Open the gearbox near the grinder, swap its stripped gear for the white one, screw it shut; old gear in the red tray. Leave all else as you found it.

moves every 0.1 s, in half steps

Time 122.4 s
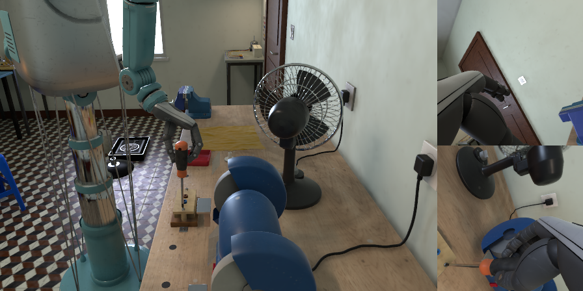C524 R475593443505588452599500510022t514528624i521564625m504567626e457479455 L399586675570567525450571451096t515512623i521394624m504394625e295549616

R483506497502398502500t505520494i500488496m500493497
R485506495500398502500
R484508493501398504500
R486508491501398504500
R489508486500398502500
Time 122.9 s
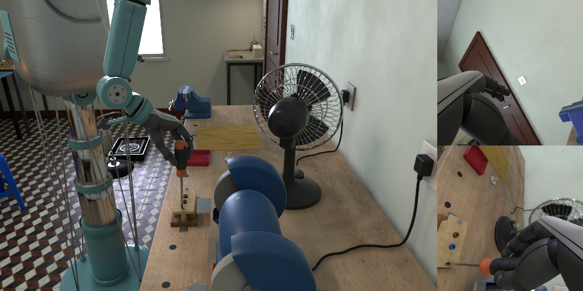C524 R473593443541588476550501586021t515528624i522563625m503566625e456484454 L398586675570567525450571451096t515512623i521394624m504394625e295549616

R491508486500398502500
R495508485500398502500
R497508486498406502500
R500508488498420502500
R500500492498446502500
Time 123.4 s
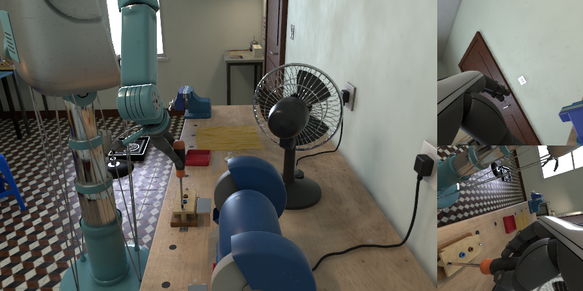C524 R472593441544588515466501594021t515528624i522563625m503566625e455493453 L398586675570567525450571451096t515512623i521394624m504394625e295549616

R501488496500476502500
R502480502500506500500
R499480506500534500500
R496488511500562500500
R498494513500590498500
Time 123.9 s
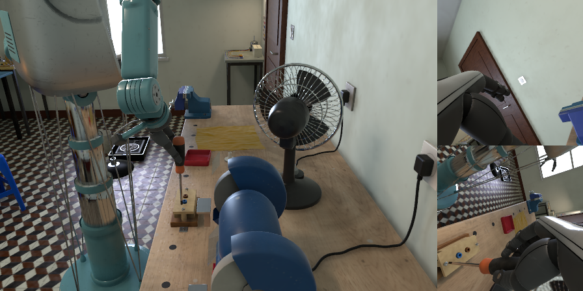C524 R472590441544589512473501596022t517528624i522564625m504566625e456488454 L399586675570567525450571451096t515512623i521394624m504394625e295549616

R502498512500606498500
R504498511500612500500
R509498513500612500500t501520494e498464502
R511498512500612500500e494464501
R512498508500610500500
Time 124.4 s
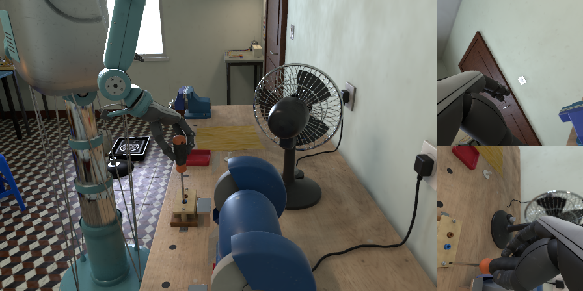C524 R474589443531588465573501568022t517528624i522564625m504566625e456478455 L399586675570567525450571451096t515512623i521394624m504394625e295549616

R511500504500606500500
R513498502500604498500
R512498500500602498500
R511498496498602500500
R513500493498604500500
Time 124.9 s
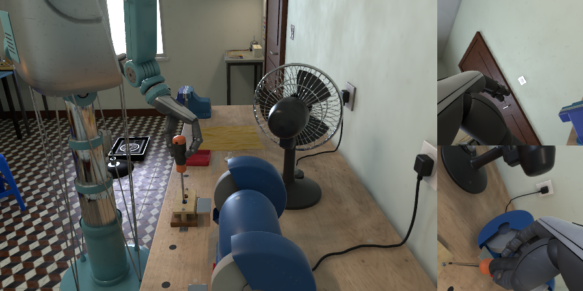C524 R475589443489588454598501478022t517528624i522564625m504566625e456476455 L399586675570567525450571451096t515512623i521394624m504394625e295550616

R513500491500606500500
R510500490500598500500t500520494m501494498
R506498491498588500500
R503498493498568500500
R501500496500548500500
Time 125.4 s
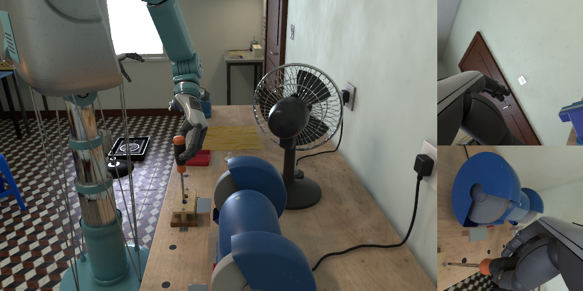C524 R476589442459588478549501413022t516528624i522564625m504566625e457481455 L399586675570567525450571451096t515512623i521394624m504394625e295550616

R500504498500526500500
R500508498
hold
hold
hold
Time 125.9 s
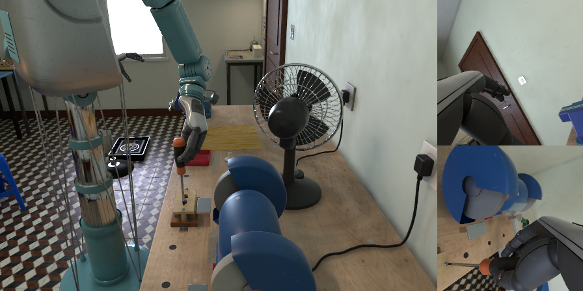C524 R476591442456588483539501408022t516528624i522564625m504566625e457484455 L399586675570567525450571451096t515512623i521394624m504394625e295550616

R500506500
R500512500
R500516498
R500516498
R500510502500494500500
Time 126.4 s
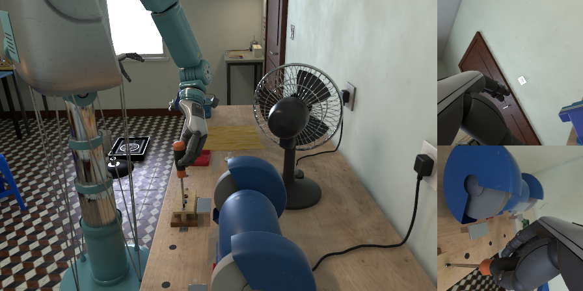C524 R476593442456588482539501408022t515528624i522564625m504566625e458486455 L399586675570567525450571451096t515512623i521394624m504394625e295549616

R499510506500482500500
R495510505500460500500
R493508506502440500500
R490508510502420502500
R488508511500404502500t505520494m500492497
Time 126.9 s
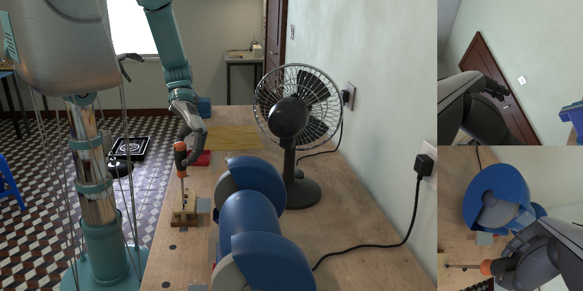C524 R476593442466588468568499426022t513528624i522563625m504567625e457483455 L399586675570567525450571451096t515512623i521394624m504394625e295550616

R486508509502398502500
R485508507502398502500
R485508505502398502500
R482508504503398504500
R484508499501398504500
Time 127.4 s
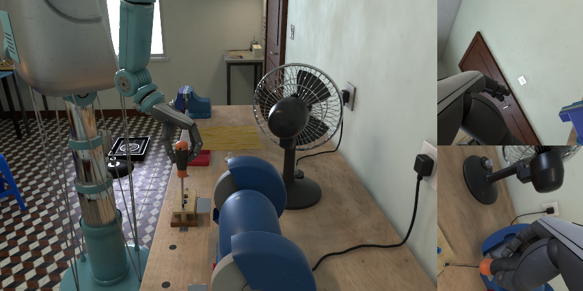C524 R475593443510588453598500520021t514528624i522563625m504567625e457480455 L398586675570567525450571451096t515512623i521394624m504394625e295550616

R483508495500398502500
R484508493500398502500
R486508491501398504500t505520494
R487508488501398504500
R489508486501400504500
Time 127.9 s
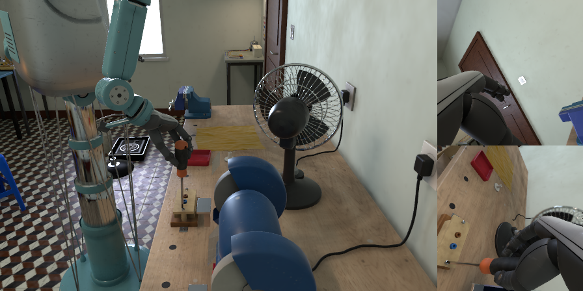C524 R473593443543588480541501591021t515528624i522563625m504566625e456485454 L398586675570567525450571451096t515512623i521394624m504394625e295550616

R493508485501400504500
R497510486500400502500
R497510486498412502500
R500506490498432502500
R501496494498460500500
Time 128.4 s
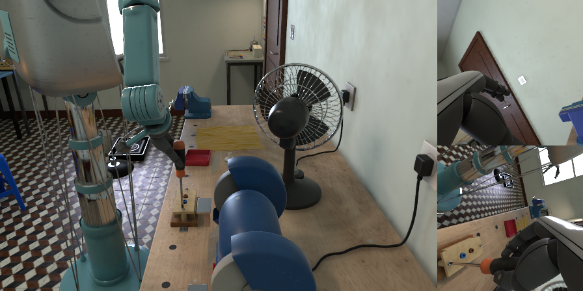C524 R472593441544588515466501594021t515528624i522563625m504566625e455494453 L398586675570567525450571451096t515512623i521394624m504394625e295550616

R502486498500490500500
R501482504500520500500
R497484507500548500500
R498490511500578500500
R501496514500600500500
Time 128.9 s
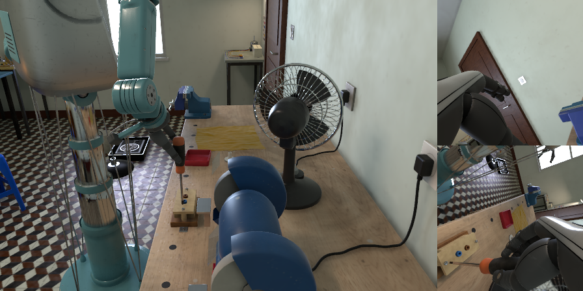C524 R473590442546588505489501599021t517528624i522564625m504566625e456487454 L399586675570567525450571451096t515512623i521394624m504394625e295550616

R503498514500610500500
R505498513500612498500
R508498511500612498500
R510500508500612500500
R511500506500608500500
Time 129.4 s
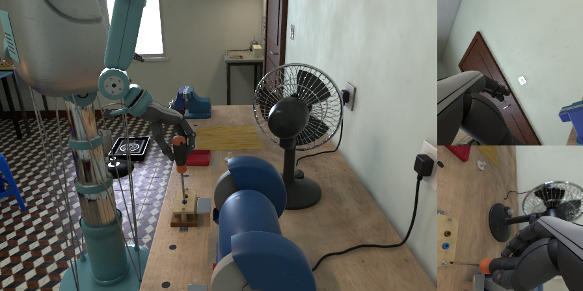C524 R474590443528588462580501560021t517528624i522564625m504565625e457478455 L399586675570567525450571451096t515512623i521394624m504394625e295550616

R511498506500604500500t500520494m501494498
R513498502500602500500
R512498498500602500500
R513498495498604498500
R513500493498606498500
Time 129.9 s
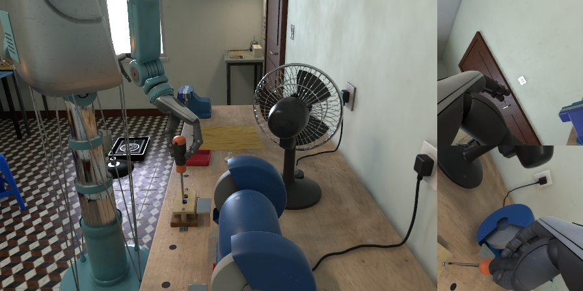C524 R475590443485588456595501468022t516528624i522564625m505566625e457476455 L399586675570567525450571451096t515512623i521394624m504394625e295550616

R510500490498602500500
R508500490500594500500
R505500493500578500500
R503498495500558500500
R501500496500536500500
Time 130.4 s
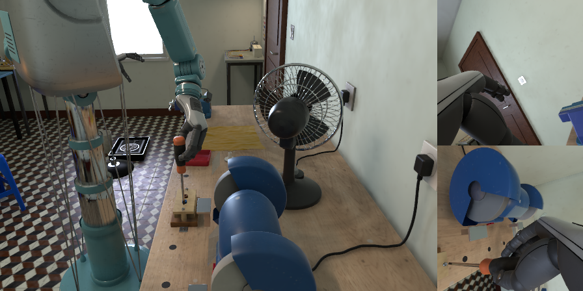C524 R476590442459588478549501413022t516528624i522564625m505566625e457482455 L399586675570567525450571451096t515512623i521394624m504394625e295550616

R499506496498516500500
R500508498
R500504500
hold
hold
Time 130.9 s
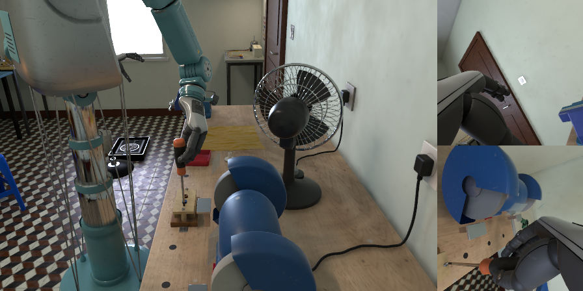C524 R476591442456588482539500408022t516528624i522564625m505566625e458484455 L399586675570567525450571451096t515512623i521394624m504394625e295550616

R500502500
R500508500
R500512500502500500500
R500514500
R498510502500494500500
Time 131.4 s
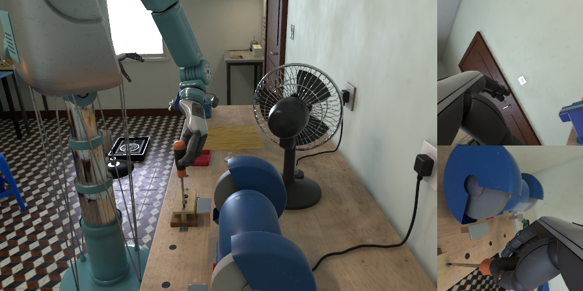C524 R476593442457588482539500408022t515528624i522563625m505566625e458486455 L399586675570567525450571451096t515512623i521394624m504394625e295550616

R497508505500482500500
R495508505500462500500
R495508505502440502500
R492508510502418502500
R488508511500404502500
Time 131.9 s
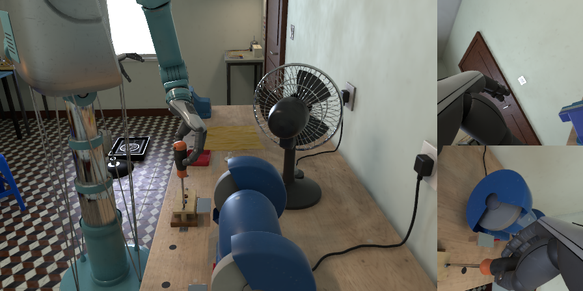C524 R476593442471588462580500440022t514528624i522563625m505567625e457482455 L399586675570567525450571451096t515512623i521394624m504394625e295550616

R486508509502400502500
R485508507502398502500t504520494
R485506505502398502500
R482506504502398502500
R484508499503398504500
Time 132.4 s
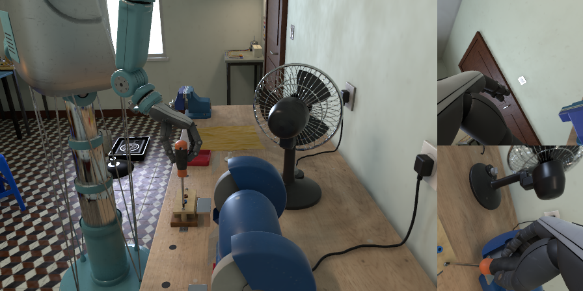C524 R475593443509588453598500520022t515528624i522563625m505566625e457479455 L399586675570567525450571451096t515512623i521394624m504394625e295550616

R483508497501398504500
R484508493500398502500
R486508491500398502500
R487508488501398504500
R489508486501398504500
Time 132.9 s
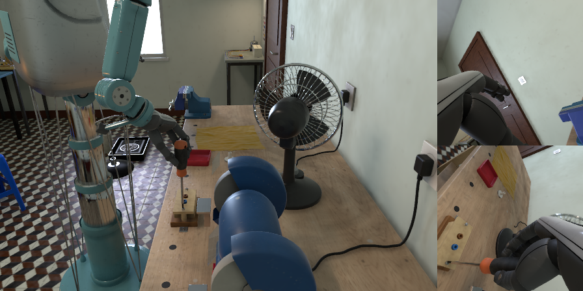C524 R473593443545588484533501594022t515528624i522563625m505566625e456484454 L398586675570567525450571451096t515512623i521394624m504394625e295550616

R493508485500398502500
R497508486500402502500t504520494
R499508486498414502500
R500506490498432502500
R501494494498460502500
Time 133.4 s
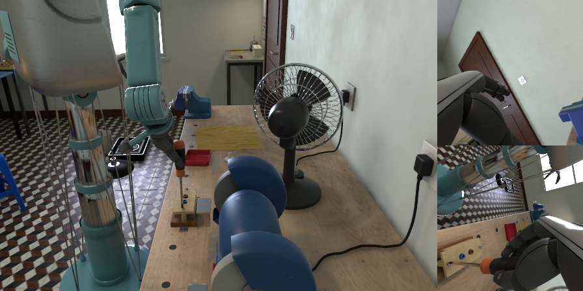C524 R472593441543588517462501592022t516528624i522563625m505566625e455494453 L399586675570567525450571451096t515512623i521394624m504394625e295550616

R502484498498490500500
R501480504500520498500
R497484507500548500500
R498492511500578500500
R501496514500600500500
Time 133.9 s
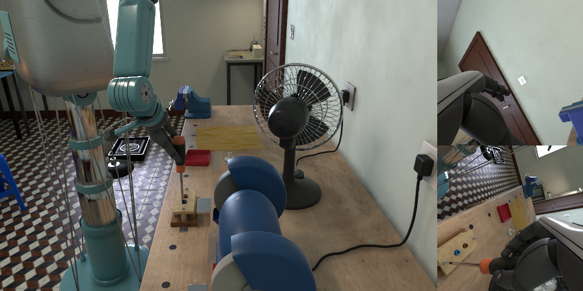C524 R472590442547588500499501600022t517528624i522564625m505566625e456487454 L399586675570567525450571451096t515512623i521394624m504394625e295550616

R503498514500610500500
R506498511500612500500
R508498511500612500500
R510498510500612498500
R512500508500608498500
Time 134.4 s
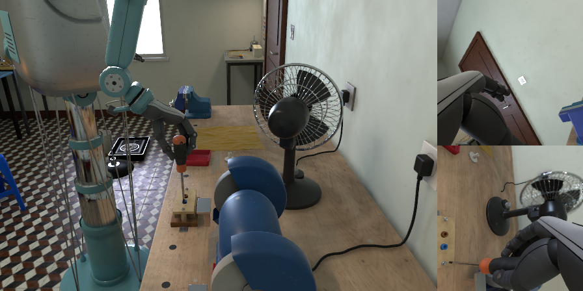C524 R474589443523588459586501551022t517528624i522564625m505566625e457477455 L399586675570567525450571451096t515512623i521394624m504394625e295550616

R511500504500604500500
R512498500500602500500
R512498498498602500500
R511498496498604500500
R511500494500606500500
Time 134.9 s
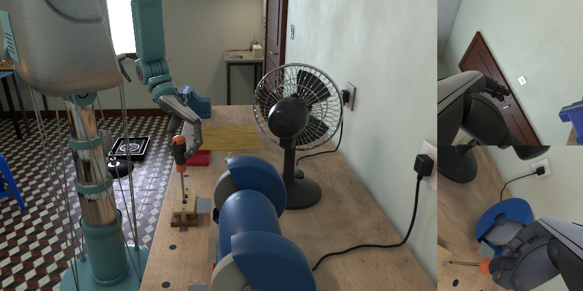C524 R475589443480588458591501459022t517528624i522564625m505566625e457476456 L399586675570567525450571451096t515512623i521394624m504394625e295550616

R510500490498602500500t501521494
R508500490498594500500
R505498493500578500500
R503498493500558500500
R501502496498536500500
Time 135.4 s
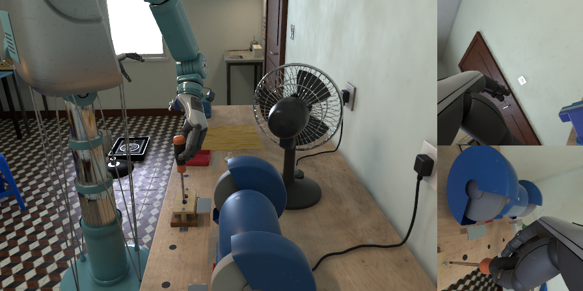C524 R476589442457588481542501409021t517528625i522564625m505566625e458481455 L399586675570567525450571451096t515512623i521394624m504394625e295550616

R500506498498516500500
R500506498
hold
hold
R498500500t500520494
hold
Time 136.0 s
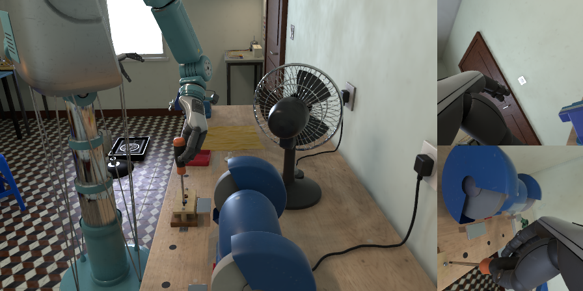C524 R476591442456588482539501408021t517528625i522564625m505566625e458484455 L399586675570567525450571451096t515512623i521394624m504394625e295550616

hold
R500500500502500500500
R500502500
R500506500
R500510500
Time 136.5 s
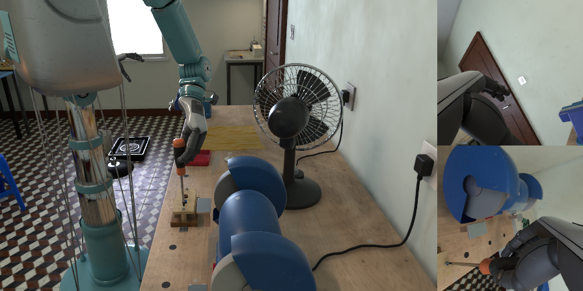C524 R476591442456588483539502408022t516528625i522564625m505566625e458484455 L399586675570567525450571451096t515512623i521394624m504394625e295550616

R500514500
R500512500500498500500
R500506502500490500500
R499504504502472500500
R495504505502450500500
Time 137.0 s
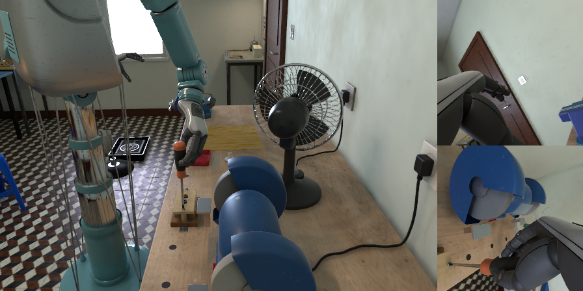C524 R476593442458588479547501412022t515528625i522564625m505566625e458485455 L399586675570567525450571451096t515512623i521394624m504394625e295550616

R493502507500428500500
R492502510500412500500
R490502510500402502500
R487502509500398502500
R487502505502398502500
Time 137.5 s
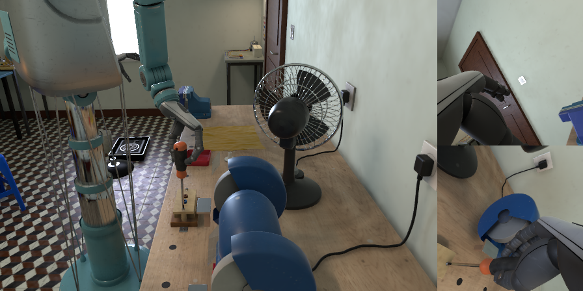C524 R475593443486588454596502473022t515528624i522564625m505566625e457480455 L399586675570567525450571451096t515512623i521394624m504394625e295550616

R486502503502398502500
R484502501502398500500
R485502499502398500500
R487502495500398502500
R486502493500398502500t503520493
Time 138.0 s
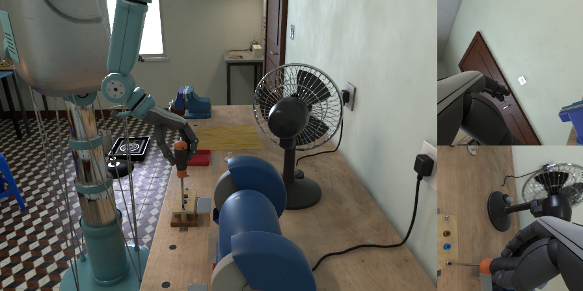C524 R474593443528588462578502562022t515528625i522564625m505566625e457481455 L399586675570567525450571451096t515512623i521394624m504394625e295550616

R488502490500400502500
R491502487500400502500
R495502487500400502500
R497502486500400500500
R500502488500406500500
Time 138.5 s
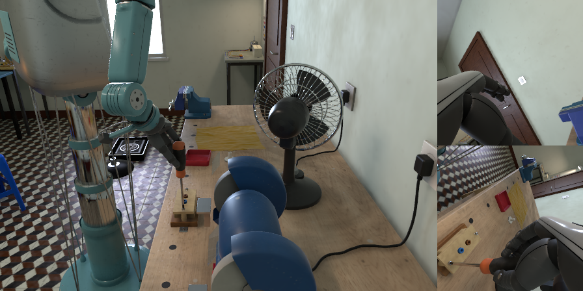C524 R472593442547588500496502600021t516528624i522564625m505566625e456489453 L399586675570567525450571451096t515512623i521394624m504394625e295550616

R502502489498420500500
R503496493498446500500
R504484497500476500500
R503476504500508500500
R499480506500536500500
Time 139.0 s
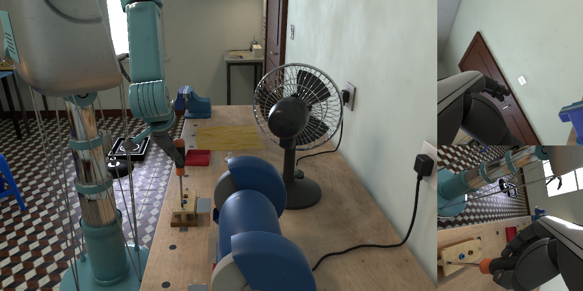C524 R472591441542589519457502590021t517528624i522564625m505566625e455491453 L399586675570567525450571451096t515512623i521394624m504394625e295550616

R498488511500564500500
R500494512500590498500
R502498512500606498500
R502498512500612500500
R507498513500612500500e496464501
